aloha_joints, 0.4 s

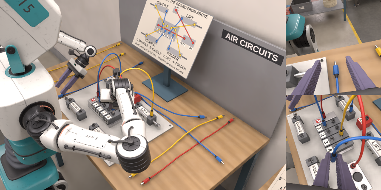R joints 106 63 -100 132 103 -55 9, 373 -97 164, 15 54 -83, 85 -49 -17, 15. L joints 92 50 -117 92 122 -106 37, 279 306 47, -78 1 -63, 2 100 0, 62. Torso joints 385. Base. Camera -70 -924 1000, 45 62 -64, 81 -59 0
[1.603, 0.874, -2.036, 1.602, 2.132, -1.841, 0.650, 0.48, 1.853, 1.098, -1.738, 2.298, 1.799, -0.955, 0.164, 0.11, 0.385, 0.000, 0.000, 0.000]

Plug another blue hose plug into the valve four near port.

[1.603, 0.874, -2.036, 1.602, 2.132, -1.842, 0.650, 0.48, 1.696, 1.117, -1.748, 2.300, 1.673, -0.684, -0.067, 0.00, 0.385, 0.000, 0.000, 0.000]
